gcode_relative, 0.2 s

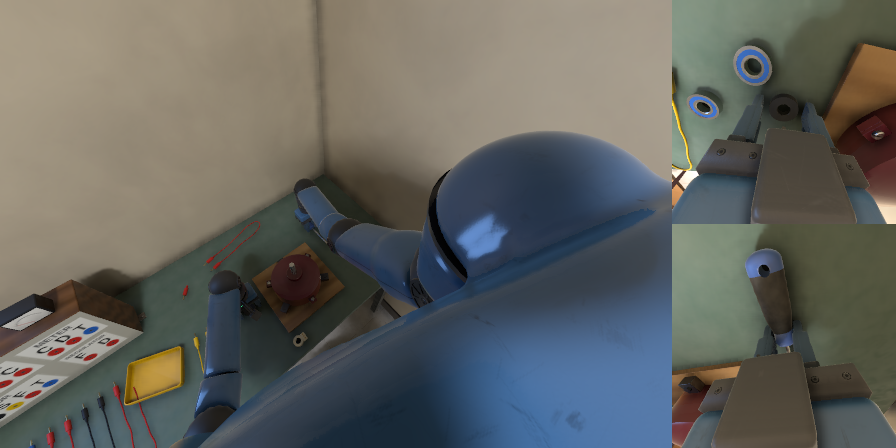R 606 -325 13, 0 0 -100, 2 -100 0, 26. L 460 33 14, 0 0 -100, 3 -100 0, 56. Base. Camera 86 -45 880, 44 -35 -83, -62 -78 0

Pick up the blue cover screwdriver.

T1 G91 G1 X0.2 Y-0.1 Z0.5 A0.0 B0.0 C0.0 S17.0
